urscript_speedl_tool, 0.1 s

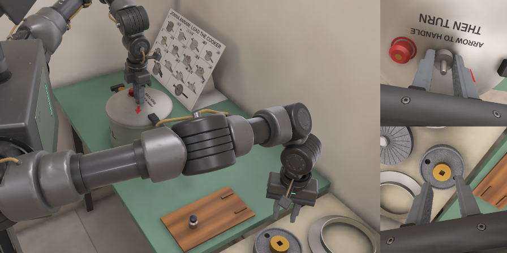R 262 791 650, 0 100 0, -98 0 22, 32. L -150 803 1165, 0 100 0, 51 0 -86, 25. Base. Camera 988, 2 62 78, 100 -3 0

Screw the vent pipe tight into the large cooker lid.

speedl(in_tool([0.000, 0.000, 0.000, 0.00, 0.00, 0.00]), a=5) # right
rq_move(182) # right
speedl(in_tool([-0.001, 0.000, 0.000, -0.03, 0.07, 1.96]), a=5) # left
rq_move(211) # left
set_base([0.000, 0.000, 0.00])
